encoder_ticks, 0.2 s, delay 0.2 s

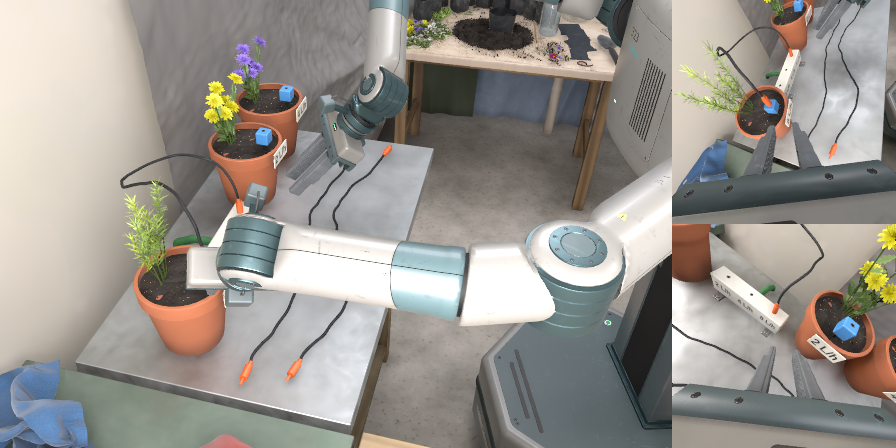R joints 101 19 -119 105 -129 69 88, 724 -75 95, 64 -8 -77, 15 -96 22, 30. L joints 88 42 -84 55 -61 69 -78, 818 303 182, 26 -59 -77, -97 -14 -22, 30. Torso joints 627. Base. Camera 675 1020 879, -2 -77 -63, -100 4 -1
3201,2260,690,3238,576,2829,3048,30,3044,2523,1096,2679,1350,2837,1162,30,627,0,0,2048

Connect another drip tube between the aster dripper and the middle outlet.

3268,2329,651,3278,758,2782,2790,30,3085,2522,1024,2752,1223,2849,1134,30,627,0,0,2048
